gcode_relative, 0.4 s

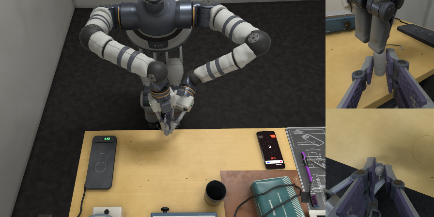R 532 38 100, 24 10 -97, 36 -93 0, 13. L 517 43 52, 85 -47 -25, -48 -87 -1, 19. Camera 1020 60 936, -55 -4 -83, 0 100 -4

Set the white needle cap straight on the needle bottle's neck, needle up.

T1 G91 G1 X0.0 Y0.0 Z0.0 A0.0 B0.0 C0.0 S28.4
T2 G91 G1 X0.0 Y0.0 Z0.0 A0.0 B0.0 C0.0 S14.1
